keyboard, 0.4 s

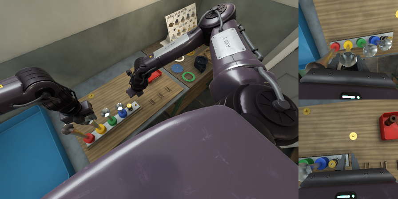R -95 610 395, -25 93 28, 75 0 66, 16. L -295 524 185, 0 100 0, 89 0 45, 51. Camera 750, 0 87 50, 100 0 0

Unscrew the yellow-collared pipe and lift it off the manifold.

L> d1 q2 z11
